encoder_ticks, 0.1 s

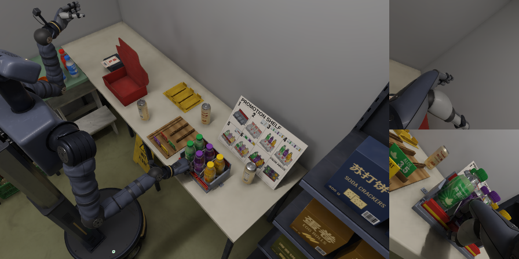R joints -23 13 14 108 -8 -26 12, 437 -418 31, 37 -33 -87, 90 -10 42, 8, tips 15 31 124, 15 64 126, 6 44 71, -10 41 63, -22 40 56. L joints 40 24 9 134 8 -85 103, 546 331 606, 92 -40 5, -40 -92 -1, 96, tips 15 12 123, 21 -106 124, 4 -106 125, -13 -107 122, -28 -104 102. Torso joints 822. Base. Camera -70 -867 1272, 47 38 -80, 62 -78 -1
1786,2197,2205,3274,1954,1748,2187,8,15,31,124,15,64,126,6,44,71,-10,41,63,-22,40,56,2508,2319,2150,3578,2144,1083,3218,96,15,12,123,21,-106,124,4,-106,125,-13,-107,122,-28,-104,102,822,0,0,2048

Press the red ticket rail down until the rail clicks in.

1782,2199,2206,3284,1956,1741,2187,8,15,31,125,15,63,126,6,44,73,-10,41,65,-22,40,57,2508,2319,2150,3578,2144,1083,3218,96,15,12,123,21,-106,124,4,-106,125,-13,-107,122,-28,-104,102,822,0,0,2048
